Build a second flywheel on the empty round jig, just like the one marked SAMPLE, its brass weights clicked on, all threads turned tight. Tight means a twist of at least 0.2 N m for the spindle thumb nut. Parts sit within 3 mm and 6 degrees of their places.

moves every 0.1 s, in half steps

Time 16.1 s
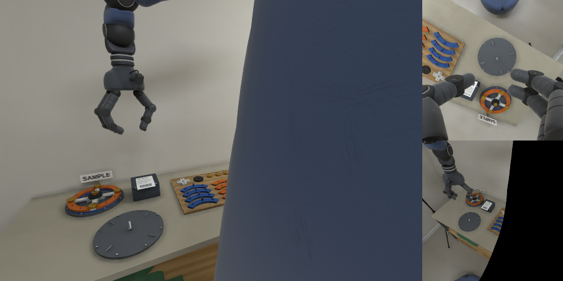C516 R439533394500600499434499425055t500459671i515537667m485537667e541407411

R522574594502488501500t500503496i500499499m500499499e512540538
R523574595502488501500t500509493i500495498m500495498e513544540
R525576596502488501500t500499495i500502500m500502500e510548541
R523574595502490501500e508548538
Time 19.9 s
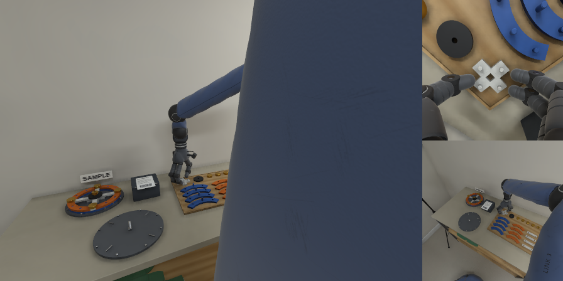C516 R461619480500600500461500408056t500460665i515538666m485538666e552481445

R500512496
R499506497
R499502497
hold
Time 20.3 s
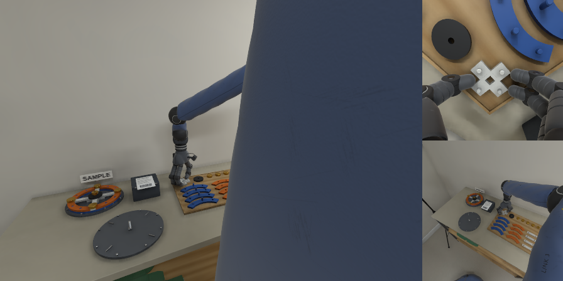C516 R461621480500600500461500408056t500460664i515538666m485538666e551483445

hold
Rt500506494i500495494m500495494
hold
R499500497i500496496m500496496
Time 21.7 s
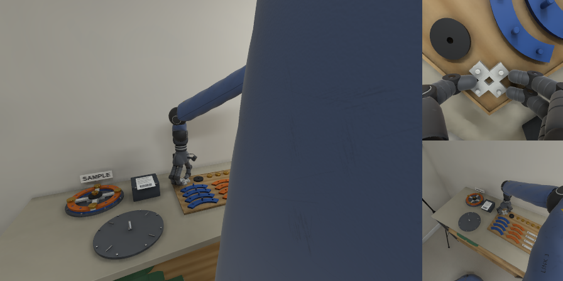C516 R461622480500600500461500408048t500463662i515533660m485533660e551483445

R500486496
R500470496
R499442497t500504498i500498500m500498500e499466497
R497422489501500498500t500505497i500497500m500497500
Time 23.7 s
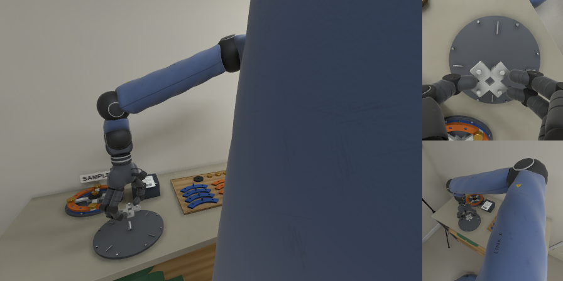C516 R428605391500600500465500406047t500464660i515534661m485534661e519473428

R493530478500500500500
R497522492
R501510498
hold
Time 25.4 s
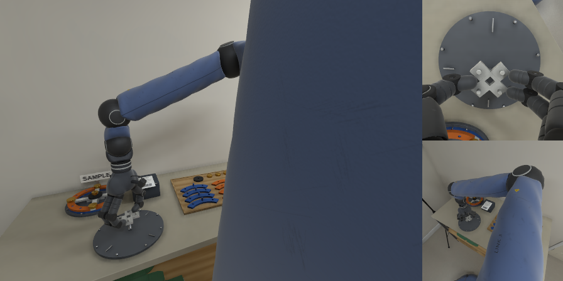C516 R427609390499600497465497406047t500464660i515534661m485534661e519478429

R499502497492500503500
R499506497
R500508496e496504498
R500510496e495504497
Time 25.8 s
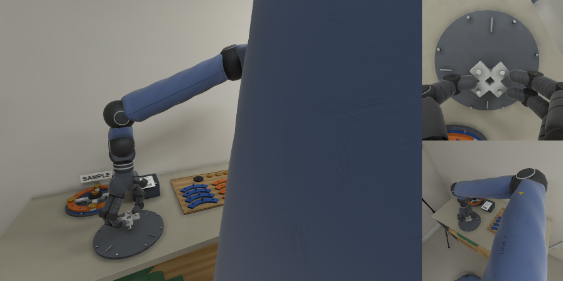C516 R427611390497600493465493406047t500464660i515534661m485534661e521480430

R499508497
R501510498
R501508498
R499508497
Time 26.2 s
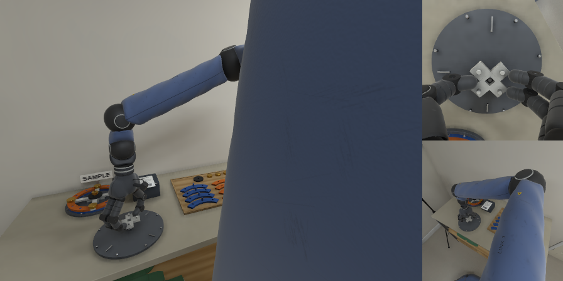C516 R427613390497600493465493407047t500464660i515534661m485534661e521481430

R499508497
R499510497
R499508497
R499508497
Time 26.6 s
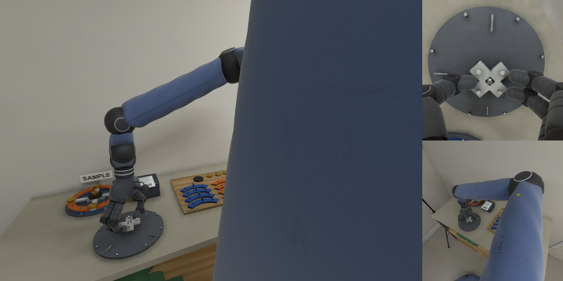C516 R427616390497600493465493407047t500464660i515534661m485534661e520483430

R499508497
R501510498
R501510498
R500510496
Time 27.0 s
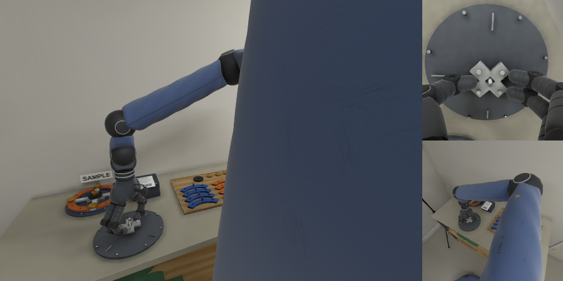C516 R427618390497600493465493407047t500464660i515534661m485534661e520484429

R500508496
R499508497
R499508497
R499510497
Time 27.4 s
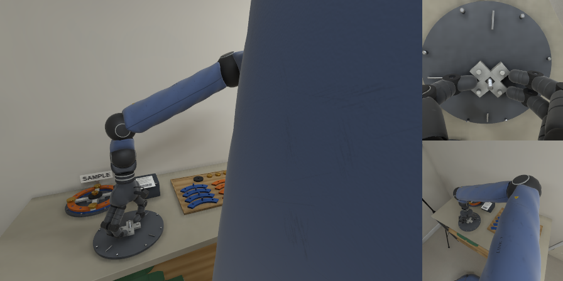C516 R427620390497600493465493407047t500464660i515534661m485534661e520486429

R499506497
hold
R499498497
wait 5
Rt500505498i500496499m500496499
Rt500501500i500499500m500499500
R500500496t500499502i500501502m500501502
Rt500498504i500503505m500503505
Rt500497504
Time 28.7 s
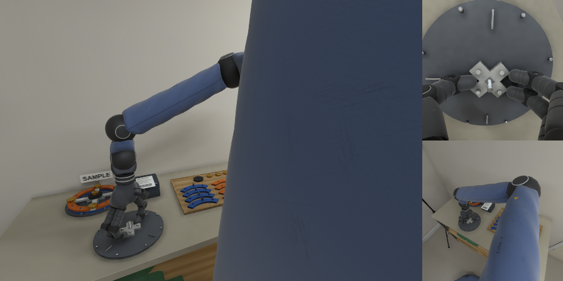C516 R427621390497600493465493407050t500463661i515536663m485535663e520487429

R499500497i500502503m500502503
hold
Rt500497502
hold
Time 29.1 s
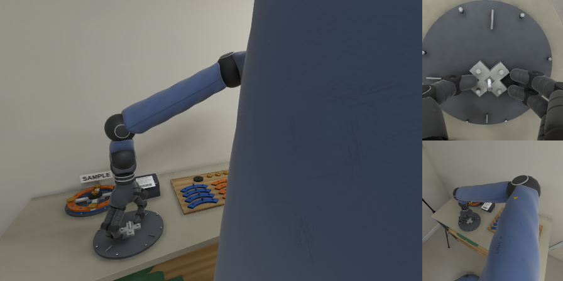C516 R427621390497600494465493407051t500464663i515538666m485537666e519486429

R501502498t500495501
R501500498
R501498498
R501492498
R501482498t500497501
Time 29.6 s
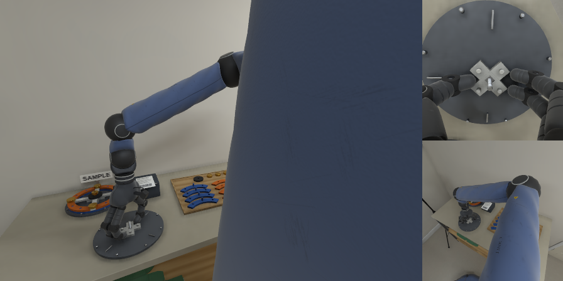C516 R427620390497600494465493407055t500460663i515538666m485537666e520486429

R499472497t500499501
R500466496t500501501i500501500m500501500
R500470496t500501501
R499482497
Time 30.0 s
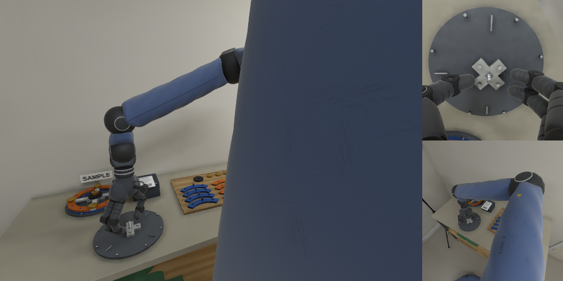C516 R427614389497600494465493406056t500460664i515538666m485538666e521483430

hold
hold
hold
R499486497t500505495i500493494m500493494
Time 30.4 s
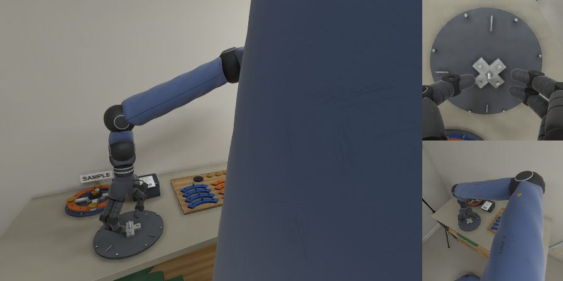C516 R427614390497600493465493407056t500460665i515538666m485538666e521482430

R503474499t500512494i500488494m500488494
R522466514503492499500t500511495i500489496m500489496
R545466530503484499500e540466523
R571472550501474498500i500497500e561462534
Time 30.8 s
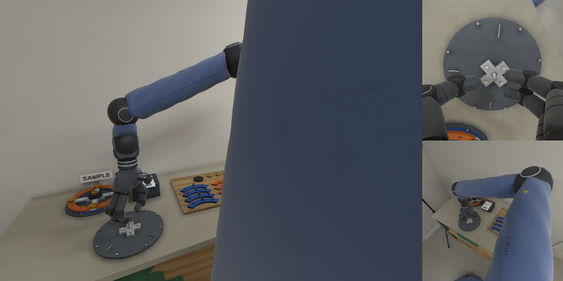C516 R430609392498600495469494405034t500471659i515527660m485527660e526477432

R590482566501466498500t500502500e577464539
R601492571503460499500i500499500m500499500e584468538
R602496572503456499500e584468534
R602498572504452497500e584466529
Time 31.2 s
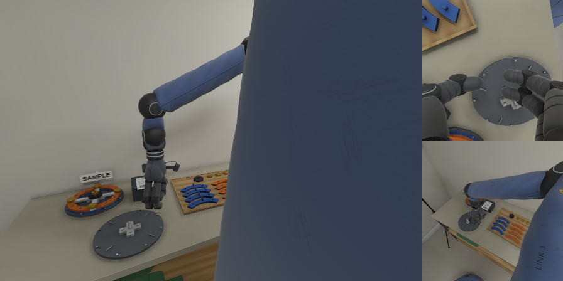C516 R453606408499600496499496400029t500473658i515525660m485525660e544468440

R601496571504452497500e583468527
R600498569503454499500e587472524
R595500569504458500500
R590508562504464500500
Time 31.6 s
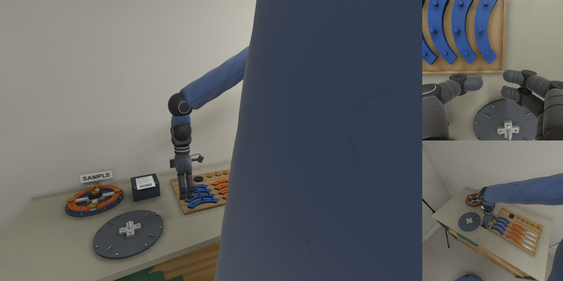C516 R474606423500600499533499406029t500473658i515525660m485525660e563462445

R575514552503472499500
R552528535501480498500
R527536518501488498500e525534513
R511532505e514546512
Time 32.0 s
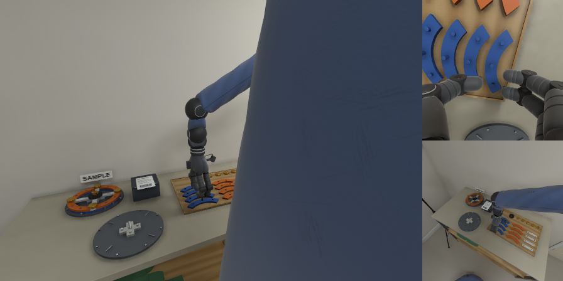C516 R486612432500600499548500412029t500473658i515525660m485525660e574464448

R503522499e509542509
R499508497e504524505
R499500497502500501500
hold
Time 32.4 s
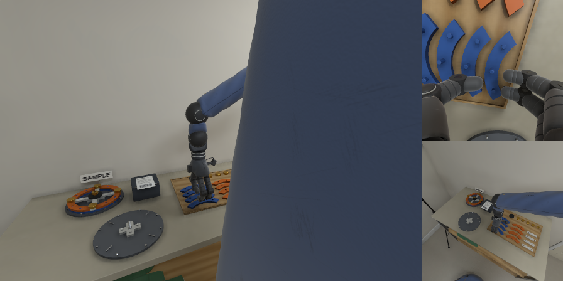C516 R487615432500600500548500412029t500473658i515525660m485525660e575469449

hold
R499508497
R499520497
R500528496
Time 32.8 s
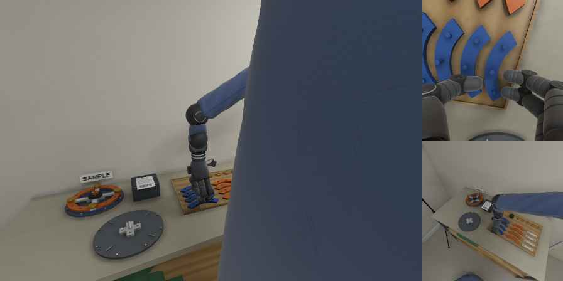C516 R487617432500600500548500412029t500473658i515525660m485525660e574471450

R499526497
R499518497
R499510497
R500504496
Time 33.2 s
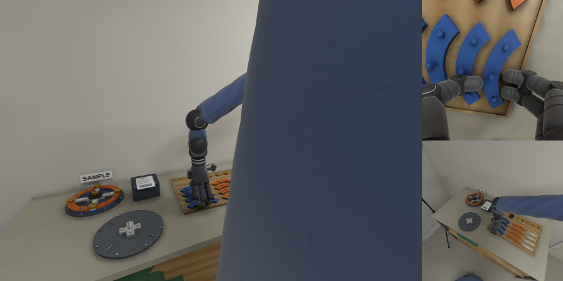C516 R487622432500600500548500412029t500473658i515525660m485525660e574474450

hold
hold
hold
R502500496t500504500i500495500m500495500
R504500493
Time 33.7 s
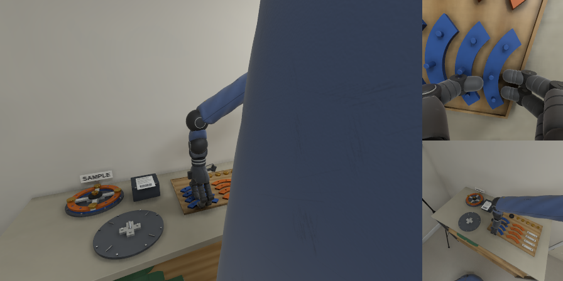C516 R487622432500600500548500412027t500475658i515524660m485524660e574474450

R505500491i500495500m500495500
R503500490t500497500i500495500m500495500e505520503
Rt500499500i500499500m500499500e507522504
Rt500503498i500498498m500498498
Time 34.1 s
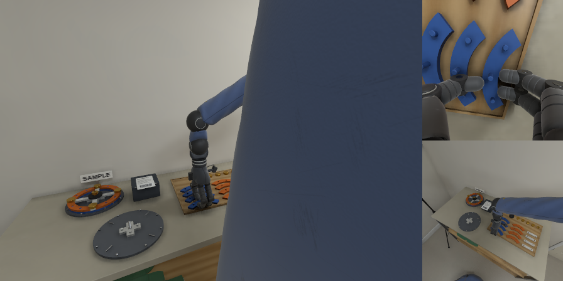C516 R488622431500600500548500412022t500475658i515519660m485519660e575477450

Rt500504499i500500499m500500499
Rt500504499i500498499m500498499
Rt500504499i500497499m500497499
Rt500504499
Rt500505499i500496499m500496499
hold
Rt500506498i500495498m500495498
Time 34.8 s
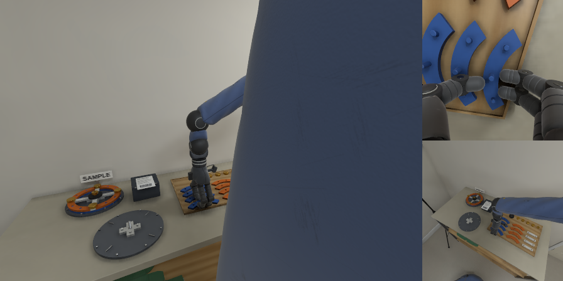C516 R487622431500600500548500412021t500476658i515520661m485520660e575477450

R501488498
R499474497
R495450497500498500500t500508497i500493497m500493497
R484434492
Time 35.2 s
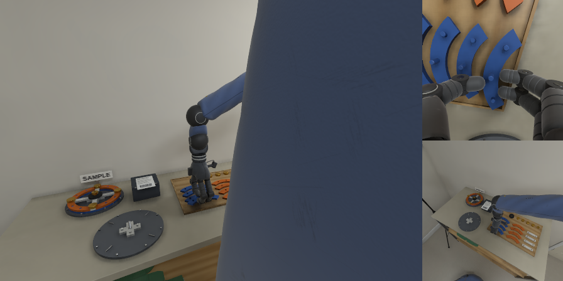C516 R487615431500600500549500413021t500477659i515520660m485520660e576474450

R449432481
R414446470e427470481
R390466464501498498500
R380484461501496498500
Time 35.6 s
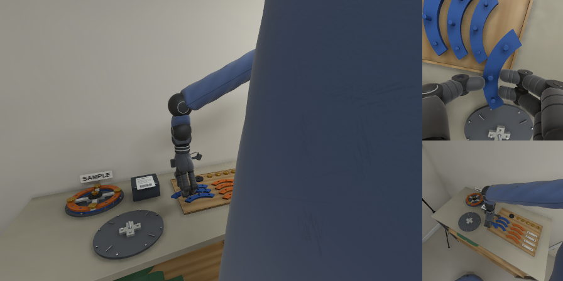C516 R468606425500600500550500413021t500476659i515520660m485520660e563467447

R380494459500496500500
R384498459e394514462
R383498461502498501500
R383496461502496501500
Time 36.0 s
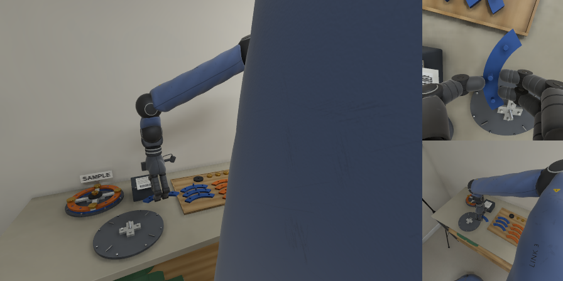C516 R443606418501600500552500414021t500476659i515520660m485520660e539469438

R382500458
R388506461e402524446
R401520465501498503500t500509495e411528446
R421532473e429538455
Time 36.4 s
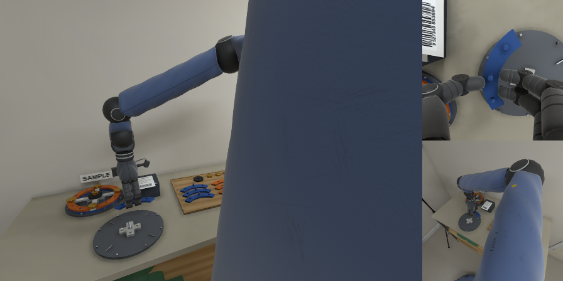C516 R420609410501600500553499415021t500476659i515520660m485520660e518474427

R454542484
R483542494
R499536497
R502522496
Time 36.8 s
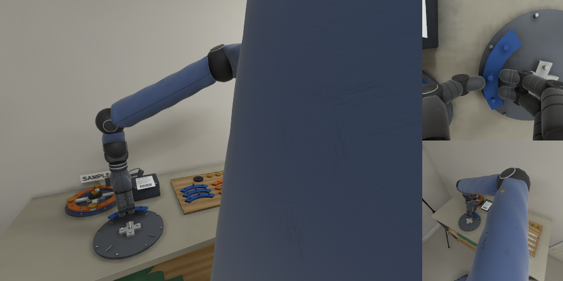C516 R416617409500600500553500415021t500476659i515520660m485520660e511481423

hold
hold
R499498497
hold
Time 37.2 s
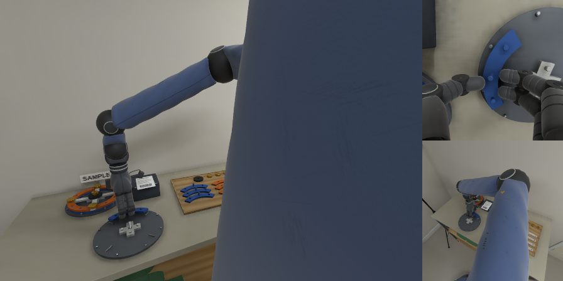C516 R415618409500600500553500415021t500476659i515520660m485520660e511482423

R501498498
hold
hold
hold
R499498497502498501500
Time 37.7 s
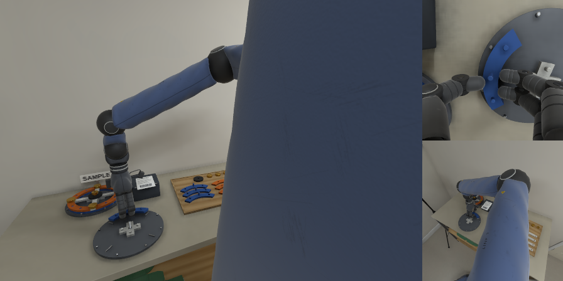C516 R416618409500600500553500415021t500476659i515520660m485520660e511482423

R500500496507498504500
R502502496507500504500
R501502498
R499504497502500501500
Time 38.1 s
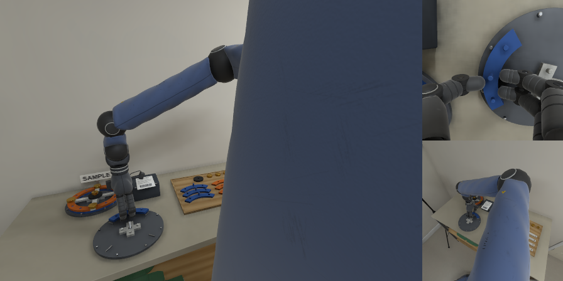C516 R416619409498600503554504416021t500476659i515520660m485520660e512482424

R499506497
R499508497
R499506497
R500504496
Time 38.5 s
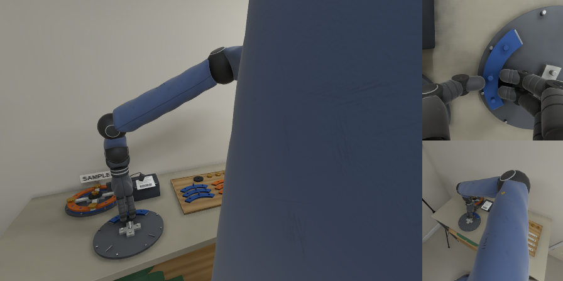C516 R416621409498600504554505416021t500477659i515520660m485520660e512483423

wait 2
Rt500505498i500497499m500497499
R499502497t500500499i500499500m500499500
Rt500498500i500502500m500502500
R499498497t500497500i500503500m500503500
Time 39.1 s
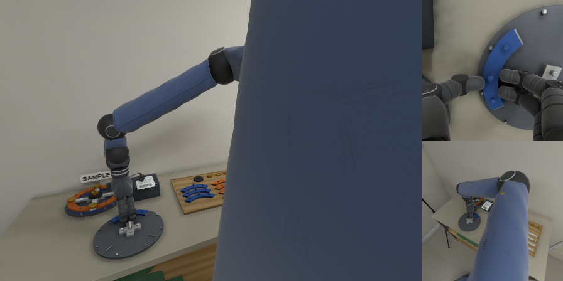C516 R416621409498600504554505416022t500475659i515520661m485521660e512484423

R499496497t500496500i500505500m500505500
R499492497i500504500m500504500
R499482497t500499500
R501470498
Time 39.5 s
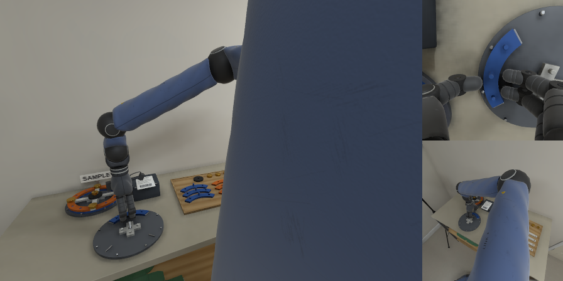C516 R416619409498600504554505416030t500472659i515525661m485525661e512483423

R508452502500502500500t500501500
R521438508500506500500
R554442525498508499500e553460533
R586454542498510499500e578466549
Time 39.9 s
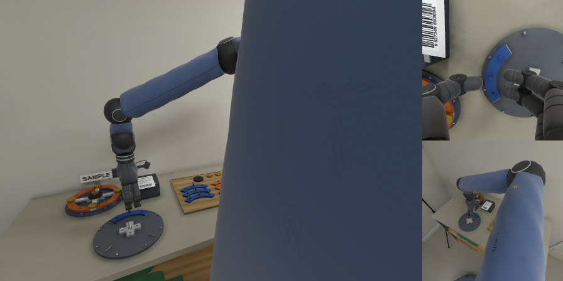C516 R424608413498600504550505413029t500473659i515525661m485525661e519475428

R607474554498512499500e594476554
R612488557496514498500
R611498554496516495500
R609498555497516496500
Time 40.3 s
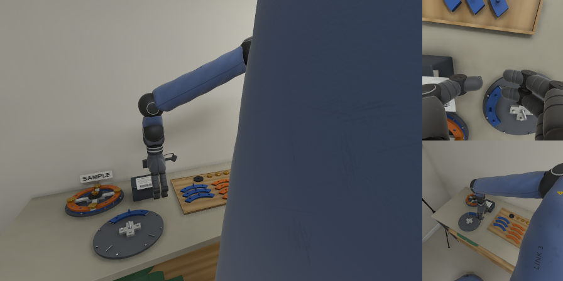C516 R448606425499600502540503409029t500473659i515525661m485525661e541471439

R609498555499514497500e601496540
R613498555497514496500e601494536
R610498554496514498500e605496531
R606502552496514498500
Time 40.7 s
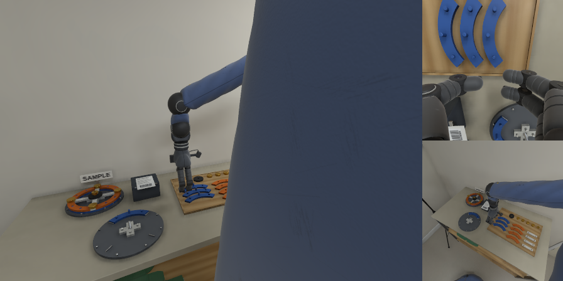C516 R472606437499600501531501405029t500473659i515525661m485525661e564469447

R597508547499512497500
R581516539499508497500
R554530525499506497500
R529538513e515524505
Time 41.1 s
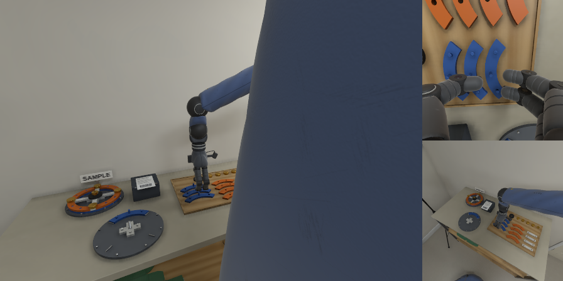C516 R487611445500600500525500403029t500473659i515525661m485525661e580472451

R510532503
R501518498
R500508496
hold
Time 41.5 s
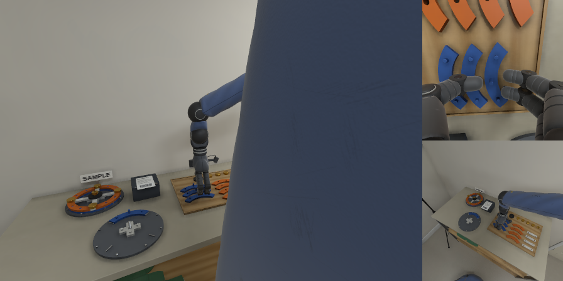C516 R488615445501600500525500403029t500473659i515525661m485525661e580474451

hold
hold
R499508497
R499518497
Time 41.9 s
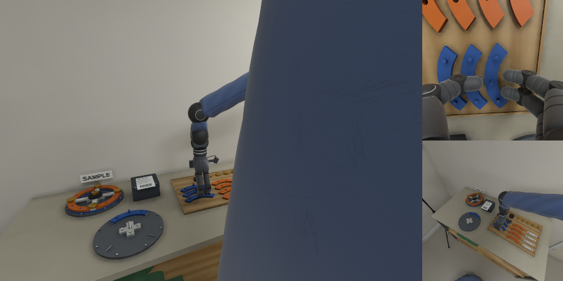C516 R488617445501600500525500403029t500473659i515525661m485525661e580475451

R499526497
R500524500
R501518498
R500510496
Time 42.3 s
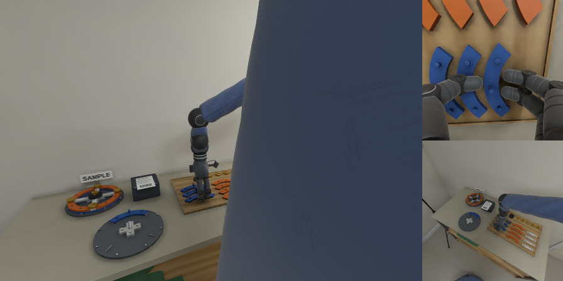C516 R488622445501600500525500403029t500473659i515525661m485525661e579479451

R500504496
hold
hold
R501500494t500504500i500494499m500494499
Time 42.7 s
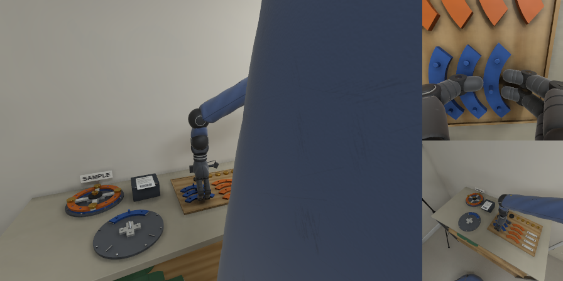C516 R488622445500600500525500403029t500474658i515525661m485525661e579479451

R502502492
R503502490t500504501i500494500
R501500489t500499501i500495500m500495500
Rt500500499i500499499m500499499
